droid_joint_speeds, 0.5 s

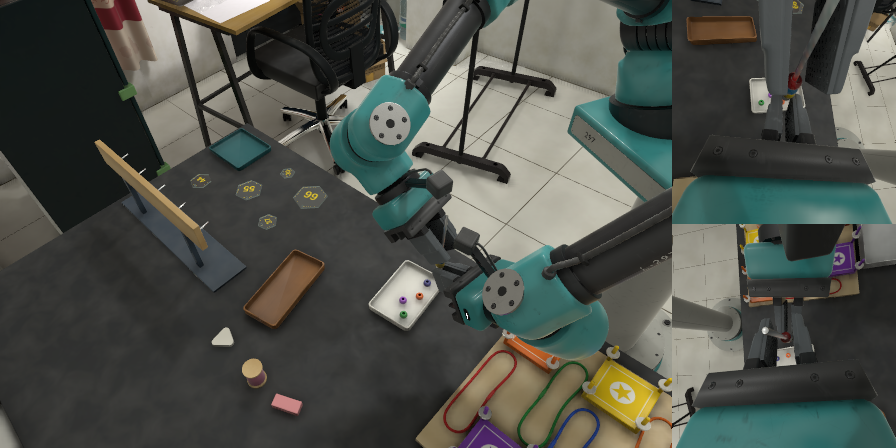R joints -22 62 60 30 74 74, 666 129 194, -37 64 -67, 86 51 0, 22. L joints 6 45 93 64 45 -128, 661 143 139, 30 -83 -48, -94 -35 0, 8. Camera 898 520 736, -14 -67 -73, -95 30 -9

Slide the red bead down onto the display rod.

[0.20, -0.11, 0.05, -0.07, 0.14, -0.12, 0.72, -0.12, 0.04, -0.15, -0.36, -0.11, 0.19, 1.00]
